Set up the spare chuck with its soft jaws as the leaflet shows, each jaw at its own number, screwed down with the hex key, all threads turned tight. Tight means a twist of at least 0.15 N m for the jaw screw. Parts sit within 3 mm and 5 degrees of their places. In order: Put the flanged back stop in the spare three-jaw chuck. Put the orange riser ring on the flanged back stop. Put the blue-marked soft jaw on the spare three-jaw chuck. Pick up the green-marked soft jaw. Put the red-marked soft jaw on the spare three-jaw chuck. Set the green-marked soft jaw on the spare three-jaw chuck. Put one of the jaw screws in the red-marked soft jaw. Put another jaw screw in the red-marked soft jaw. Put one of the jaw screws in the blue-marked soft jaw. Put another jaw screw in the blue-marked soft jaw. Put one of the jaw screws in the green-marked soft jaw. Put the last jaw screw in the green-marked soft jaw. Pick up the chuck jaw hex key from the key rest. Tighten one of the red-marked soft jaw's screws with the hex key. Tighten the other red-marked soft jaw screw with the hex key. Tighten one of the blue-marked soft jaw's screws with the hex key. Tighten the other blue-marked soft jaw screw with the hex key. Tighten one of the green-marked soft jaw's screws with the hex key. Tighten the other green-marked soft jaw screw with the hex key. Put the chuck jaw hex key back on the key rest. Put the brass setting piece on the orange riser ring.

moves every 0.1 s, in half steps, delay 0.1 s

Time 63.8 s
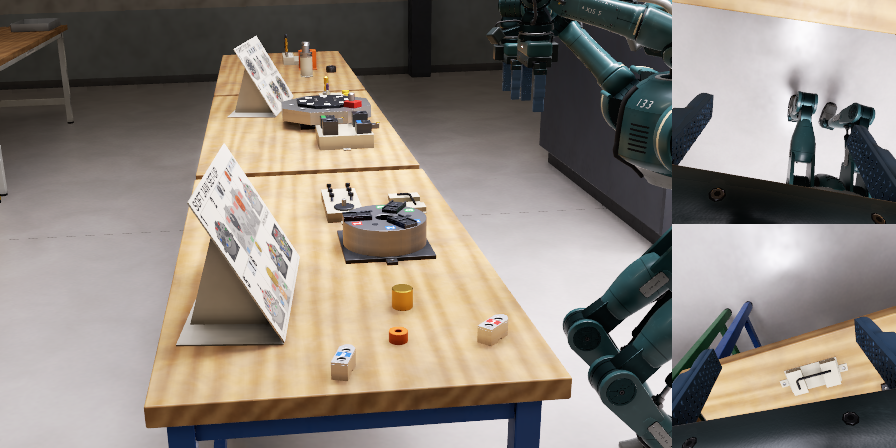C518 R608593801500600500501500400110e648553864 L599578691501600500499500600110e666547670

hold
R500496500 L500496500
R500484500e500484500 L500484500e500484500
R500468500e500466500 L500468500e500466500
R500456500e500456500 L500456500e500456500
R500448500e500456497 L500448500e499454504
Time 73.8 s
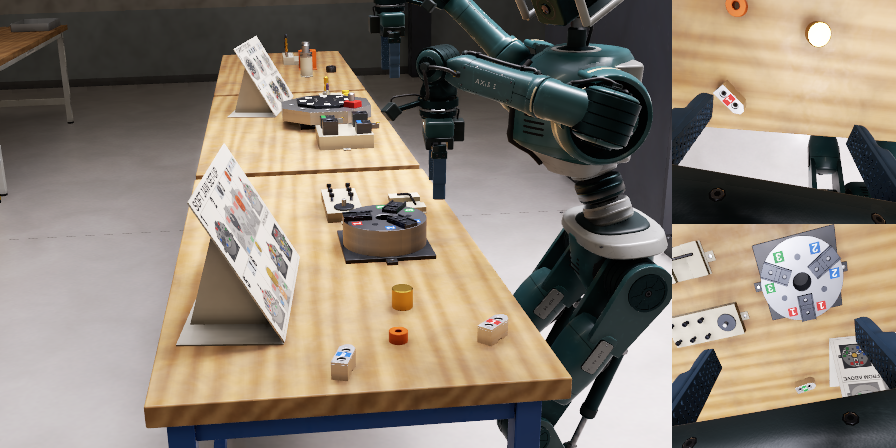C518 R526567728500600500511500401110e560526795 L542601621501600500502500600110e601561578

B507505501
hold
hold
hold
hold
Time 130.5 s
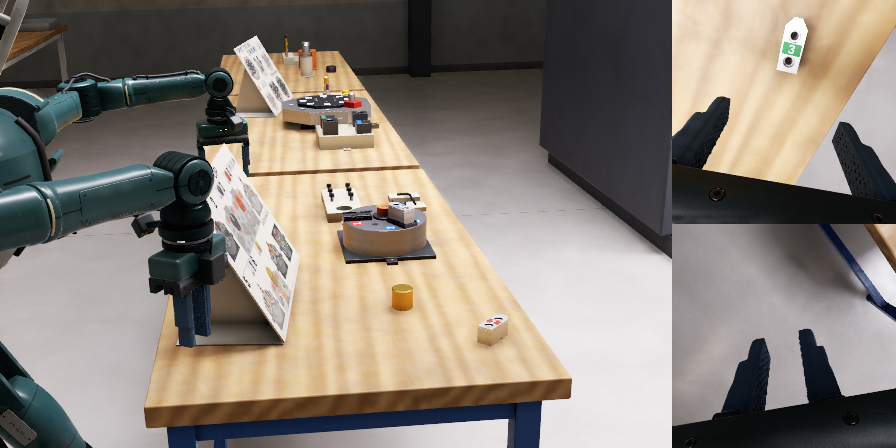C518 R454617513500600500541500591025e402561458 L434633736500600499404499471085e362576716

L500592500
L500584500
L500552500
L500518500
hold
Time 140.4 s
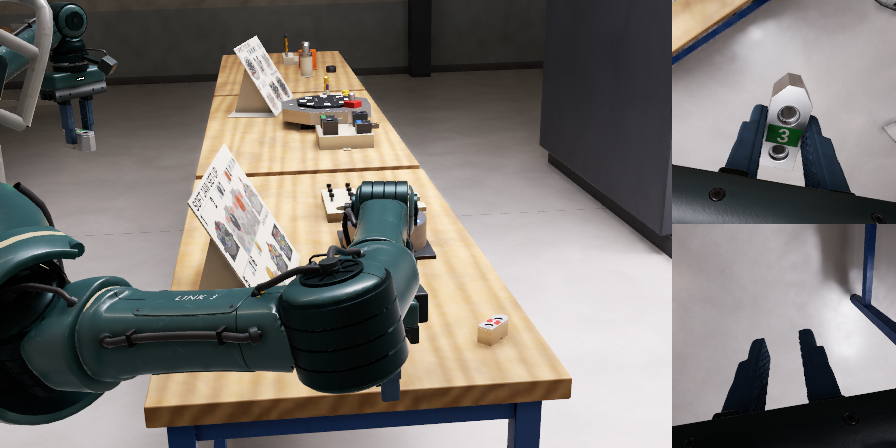C518 R518617478500600500478500598025e509561403 L381581645501600499442500418028e340558591

B515471522
B515470523
B516469525
B517467526
B518466526
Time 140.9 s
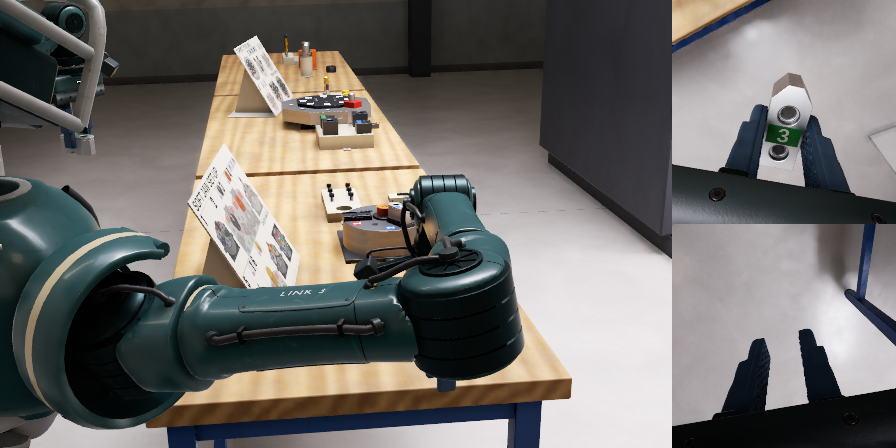C518 R534617483500600500469500595025e532561408 L383581637501600499450500413028e347558579

B518465526
B518465527
B518464528
B519463529
B520463529
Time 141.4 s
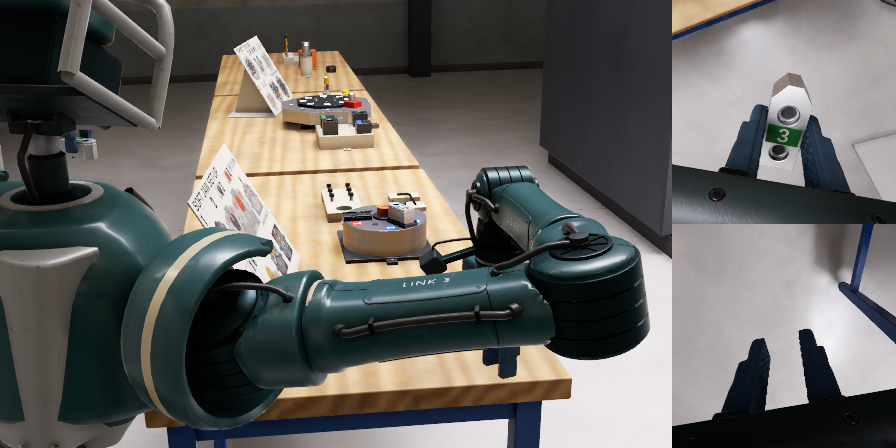C518 R555617492500600500459500591025e559561415 L386581627501600499460500408028e357558567

B520462529
B520461530
B520461531
B521461531
B521461531
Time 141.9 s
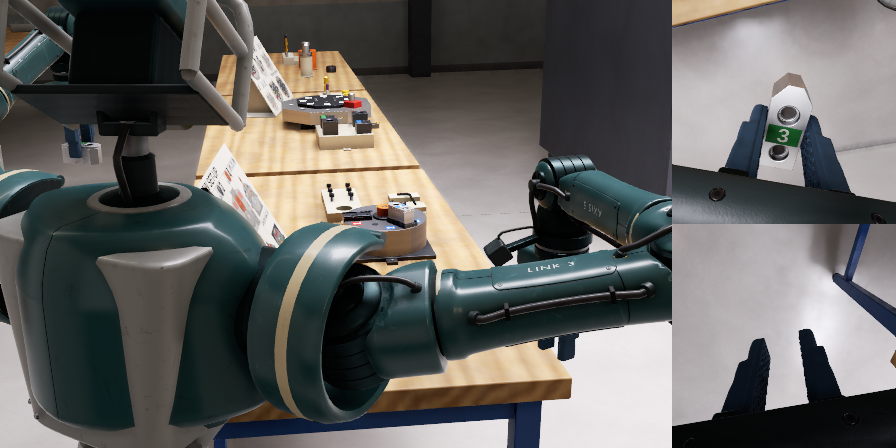C518 R572617501500600500449500586025e586561427 L390581618501600500470500405028e368558555

B521460531
B520460531
B520460531
B521460531
B521460530
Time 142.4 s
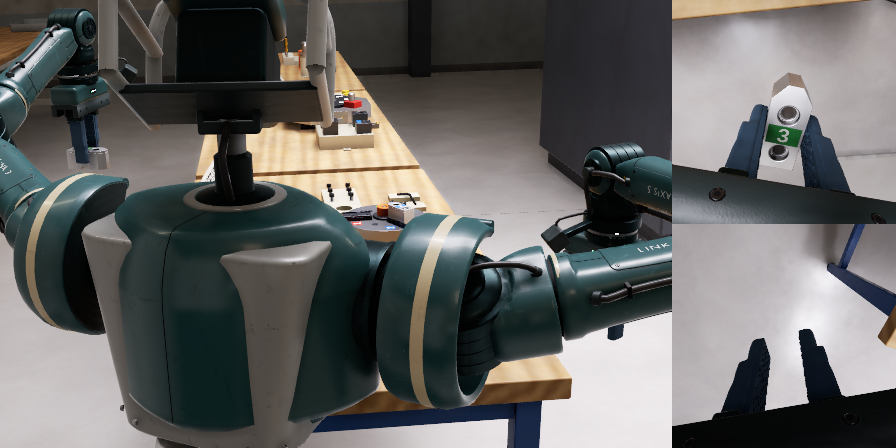C518 R592617516500600500438500579025e613561443 L397581609501600500483500401028e382558543

B521460530
B521461531
B521461531
B520461530
B520462530
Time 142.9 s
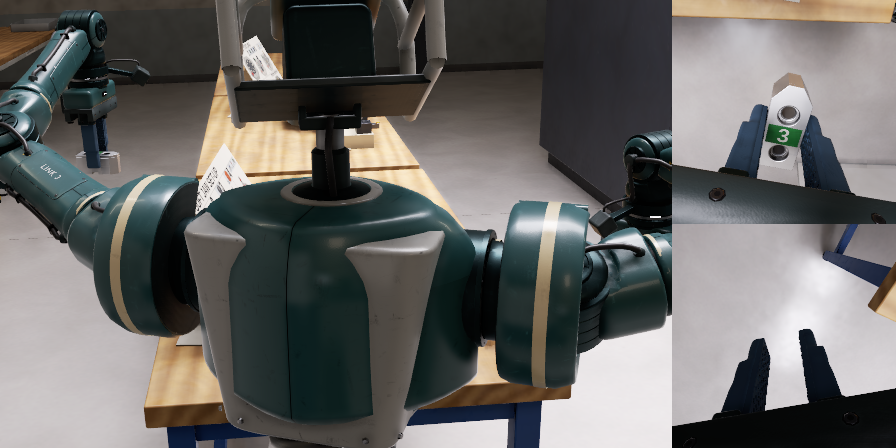C518 R607617530500600500431500572025e638561461 L403581601501600500493500400028e396558534

B519462529
B519463529
B519464528
B519465528
B518465527
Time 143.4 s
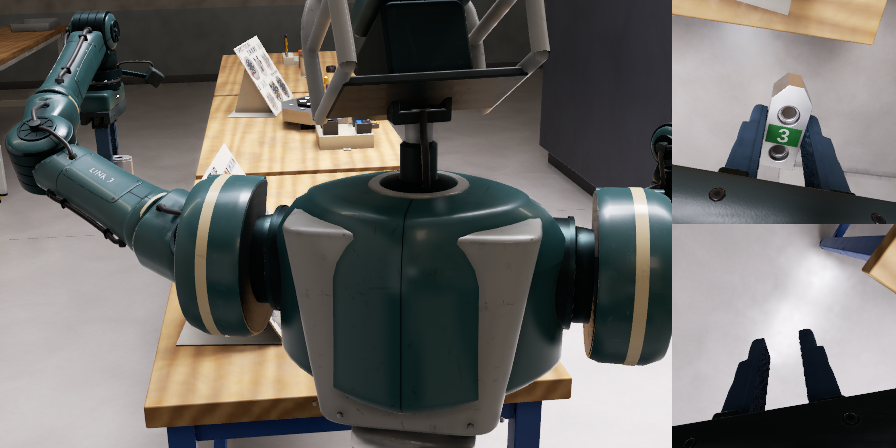C518 R621617548500600500422500563025e659561481 L410581594501600500505500400028e411558527

B517466526
B517467525
B516468524
B516470524
B515471523
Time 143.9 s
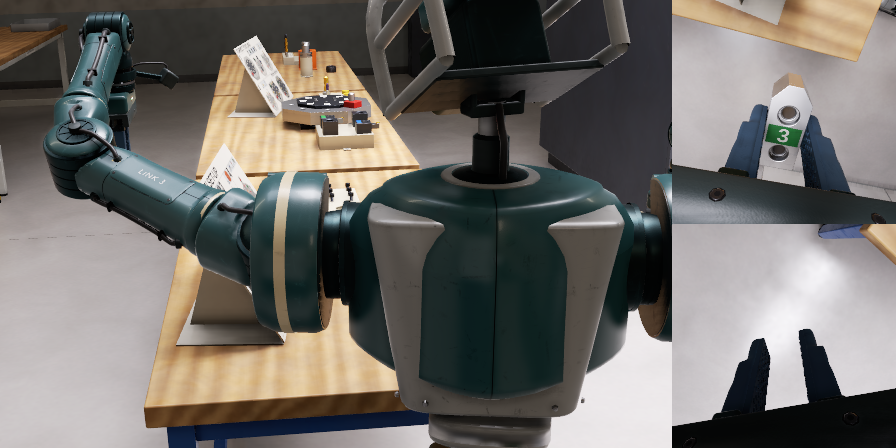C518 R632617563500600500417500555025e675561500 L417581588501600500515500401028e424558522

B514472522
B514473521
B513474520
B512475519
B512477517
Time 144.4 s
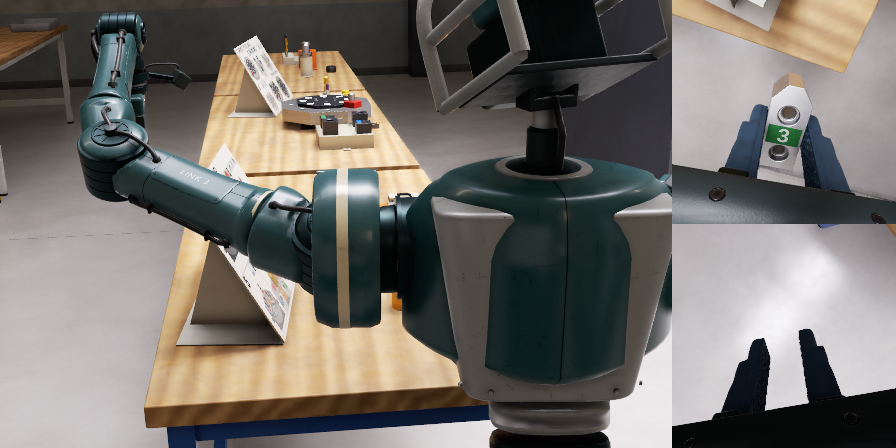C518 R639617575500600500413500549025e687561517 L423581585501600500522500403028e435558518

B511479516
B510481515
B509482514
B508483513
B507485512
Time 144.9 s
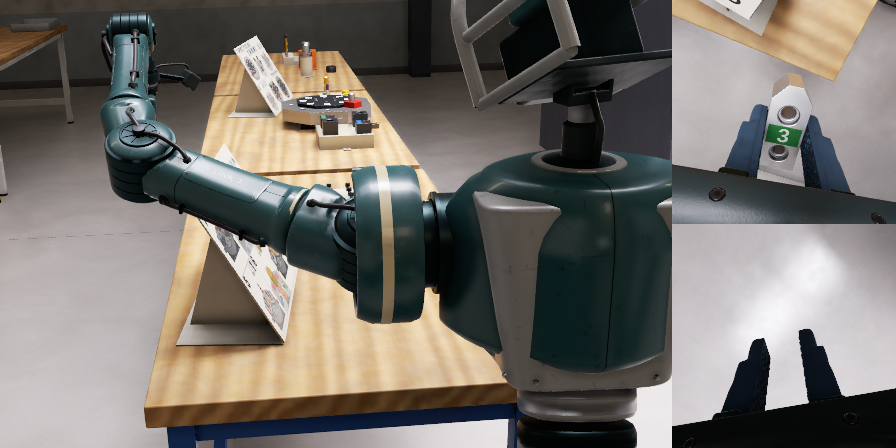C518 R643617584500600500410500544025e695561530 L427581582501600500527500404028e443558517

B507487511
B506488509
B505490507
B504492506
B503494505
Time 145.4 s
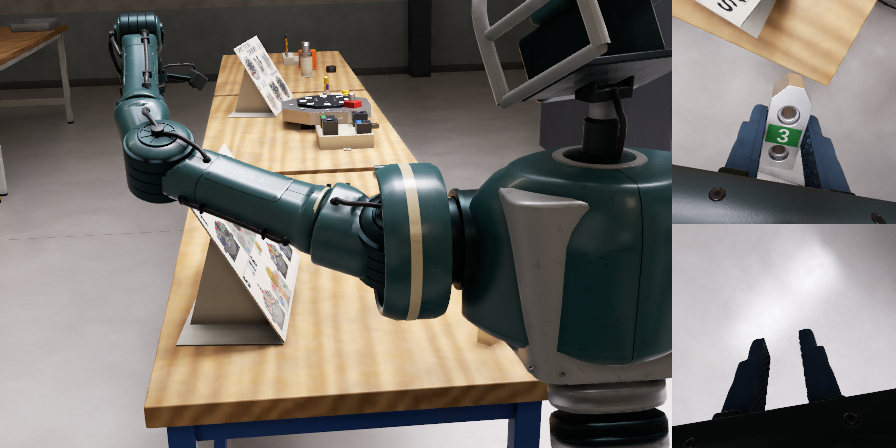C518 R645617590500600500409500541025e699561537 L429581581501600500531500405028e448558516

B502495504
hold
hold
hold
hold
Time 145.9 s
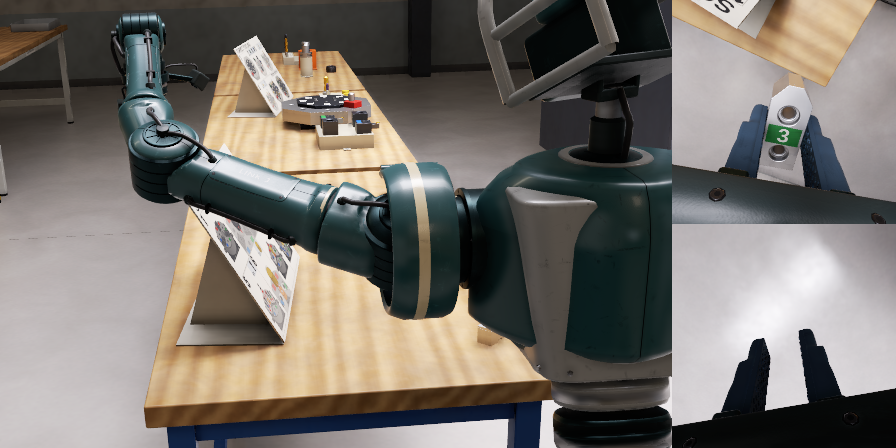C518 R646617591500600500409500541025e700561539 L430581581501600500531500405028e449558516

hold
R449514505500506500540
R399528510500512500540
R377536513500512500540
R377534513500512500540e419480583
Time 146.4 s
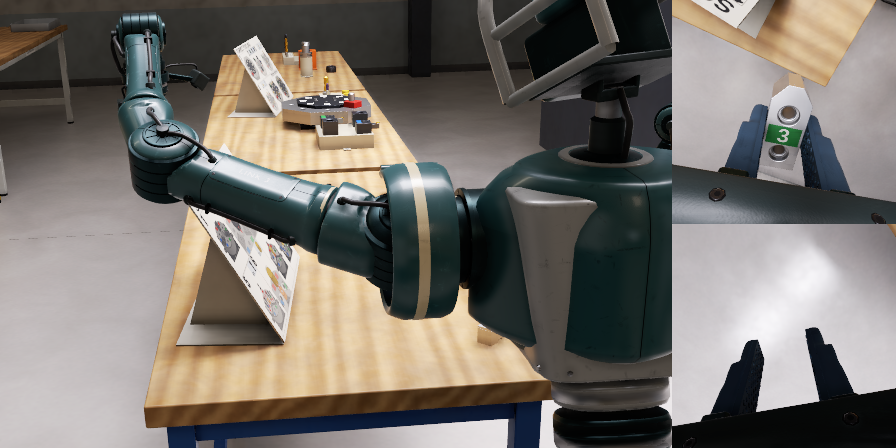C518 R628622593501600500412501547045e691558551 L429582581501600500531500405028e449558516

R379534511501514501540e409482579
R377534513501514501500e404492572
R377534513501514501500e395502567
R377534513501514501500e392510559
R377534513501512501500e390514549
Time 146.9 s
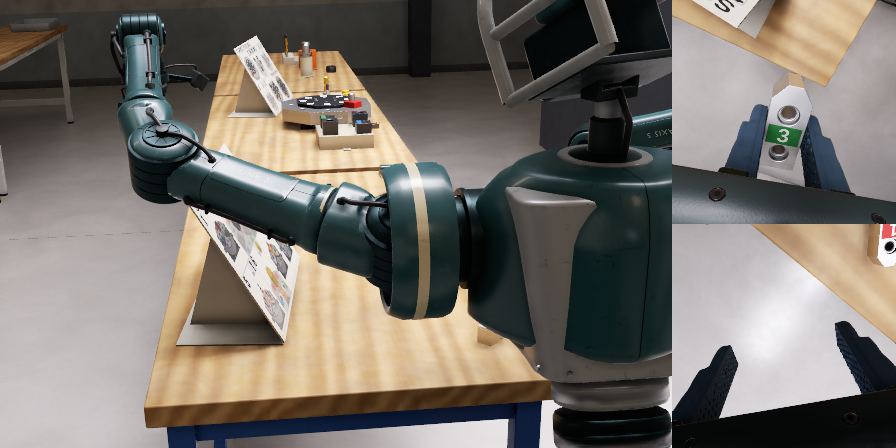C518 R595632596501600500418501558085e663557571 L430581581501600500531500405028e449558516

R377536513500512503500e387520540
R380536512501514501500
R386540512501514501500
R422548508
R466552504
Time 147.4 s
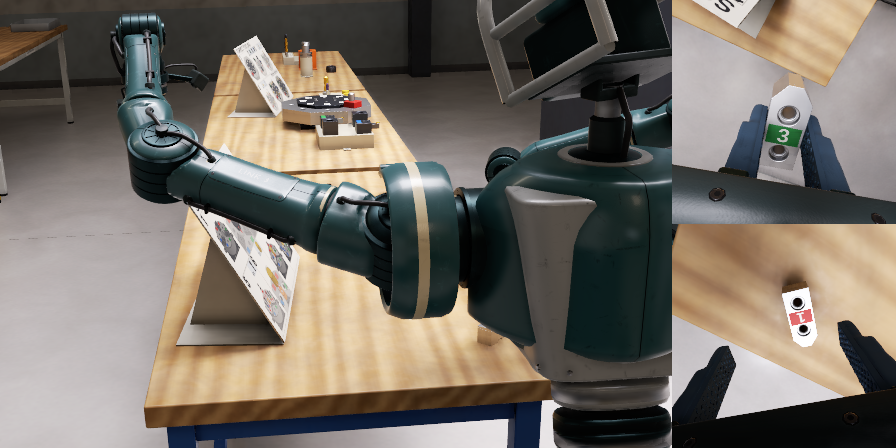C518 R565644598500600499425501566085e635565578 L429582581501600500531500405028e449558516

R492534503
hold
hold
hold
hold
R506518508500500500465
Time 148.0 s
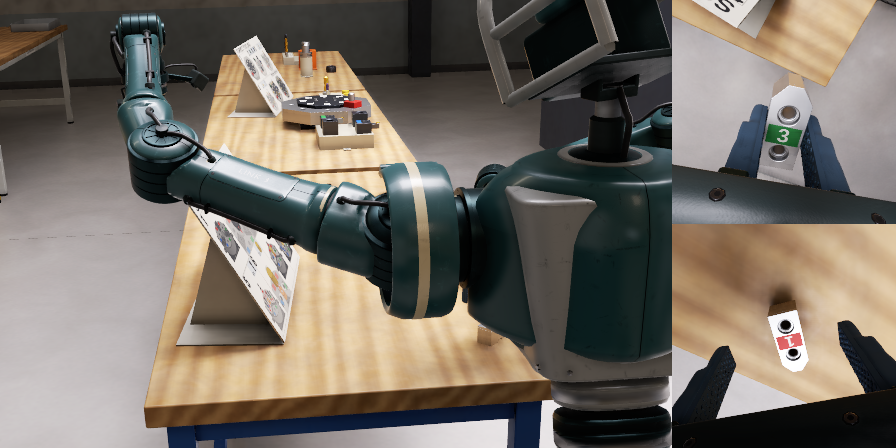C518 R565647598500600500425500566085e633567579 L430581581501600500531500405028e449558516

R512534516500498500500
R512540516
R509538511500498500500
R503534506
R500528500
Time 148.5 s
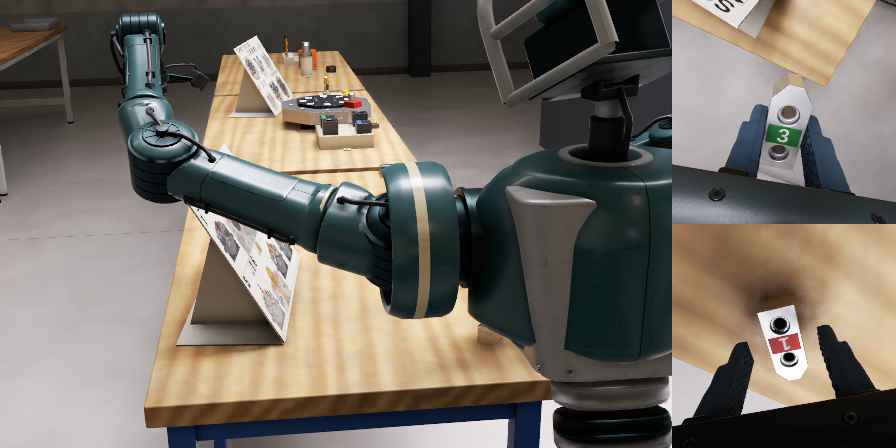C518 R567657602500600500424500565050e633573579 L430581581501600500531500405028e449558516

R500520500
R500512500
hold
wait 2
R500500500500500500460
R500500500500500500460
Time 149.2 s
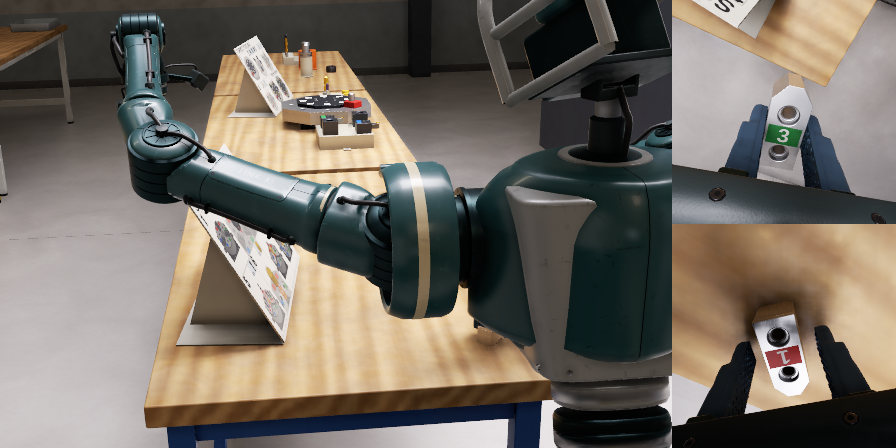C518 R567660602500600500424500565049e632575579 L430581581501600500531500405028e449558516

R500500500500500500460
R500500500500500500460
hold
hold
hold
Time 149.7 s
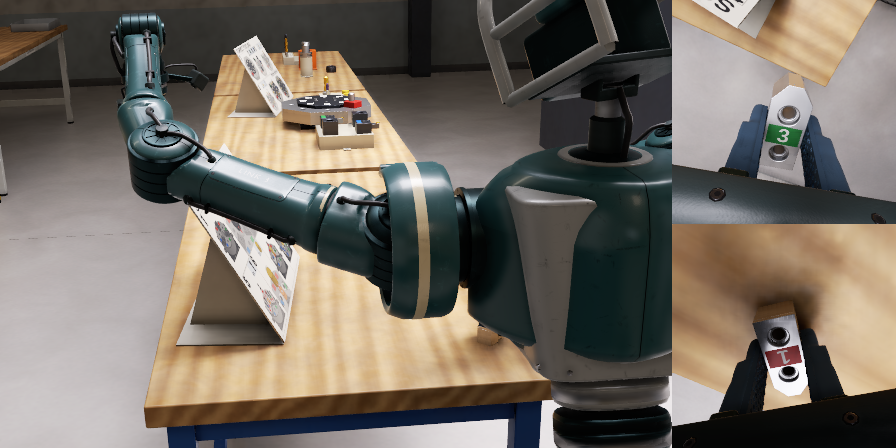C518 R567660602500600500424500565028e632575579 L430581581501600500531500405028e449558516

hold
R500466500 L543514512500466500500
R500430500500504500500 L585530523500430500500
R500418503500526500500e510448495 L600534527500418500500
R499422504500550500500e503448494 L602534528501416499500
R497424506500566500500e501452493 L600536529501416499500
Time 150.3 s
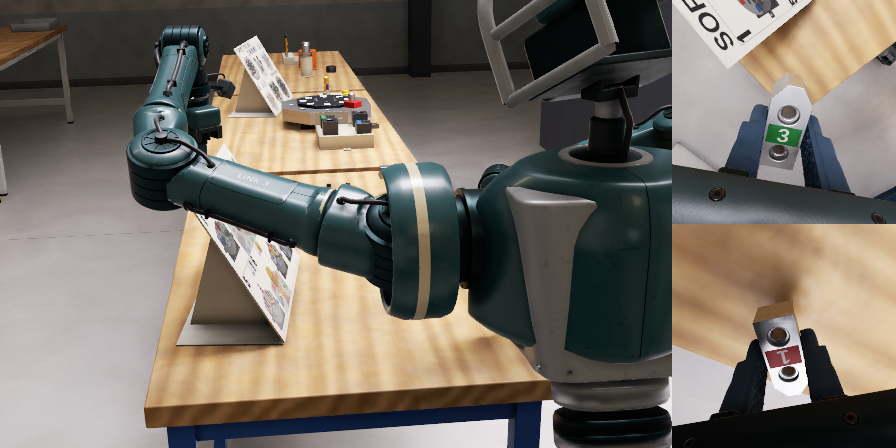C518 R567642602500600500443500582028e634565578 L452589587499600500582501443028e449561517

R497424506500576500500e502454491 L600536527501418499500
R497424506500580500500e499452489 L602536528501418499500
R497424506500578500500 L602534528500416497500
R497426506500578500500 L600534527500416497500e520494537
R497432506500574500500 L593532526501424499500e523488537
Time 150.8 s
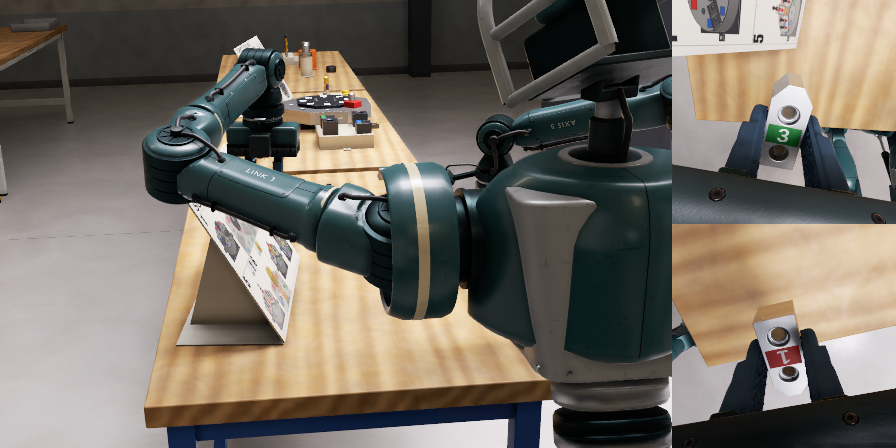C518 R566624604500600499507501600028e634553575 L476598594499600500599501510028e453560526

R499458504500546500500 L559520516501452499500
R500486500
hold
hold
hold
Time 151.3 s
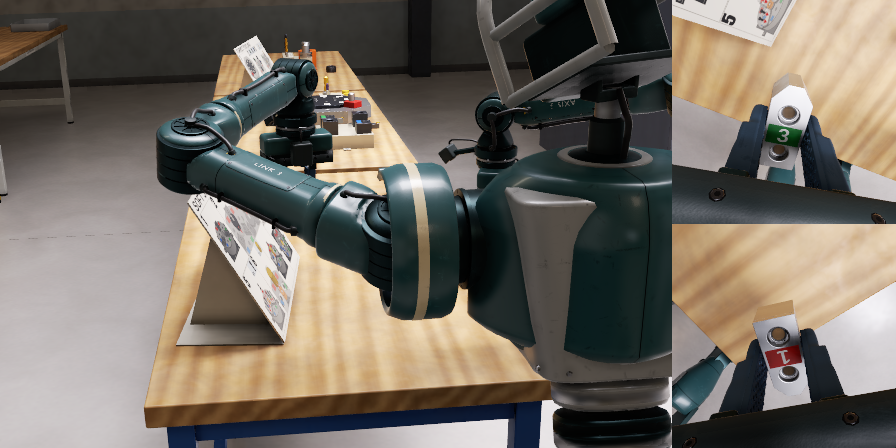C518 R566618604500600499527501596028e634550574 L484601596500600500595500531028e455560529

hold
hold
B500497502
B500493505
B500489508
B500486510
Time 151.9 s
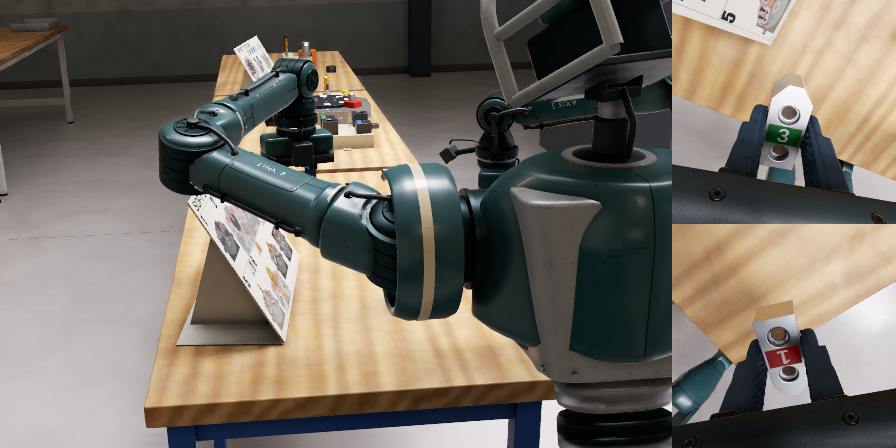C518 R567618604500600499525501597028e635550575 L485601595500600500595500532028e457560527

B500483512
B500480514
B500477517
B500475519
B500472520
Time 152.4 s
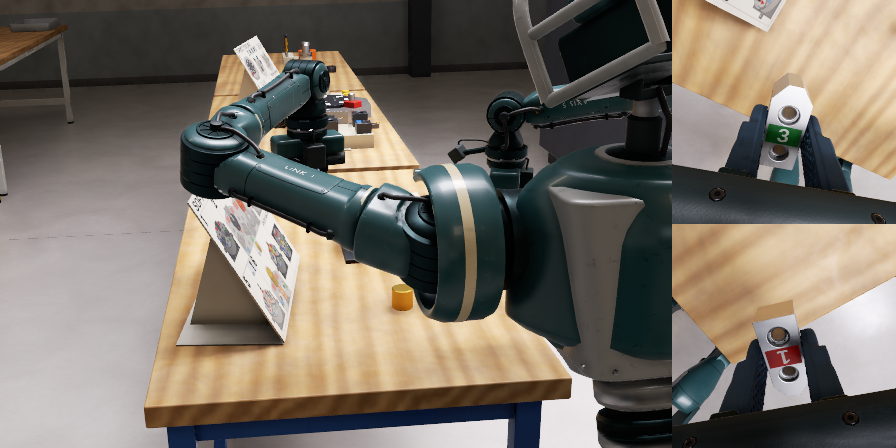C518 R571618605500600499519501598028e641550580 L490601591500600500593500537028e466560521

B500470522
B501468524
B501466525
B501464526
B500463527
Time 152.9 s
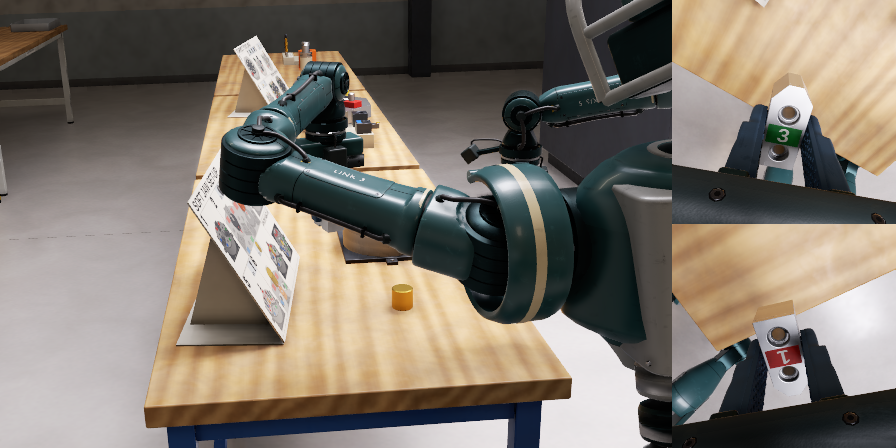C518 R579618606500600499509501600028e650550588 L499601584500600500588500547028e480560513

B500462527
B501462528
B501461528
B501461528
B500462528
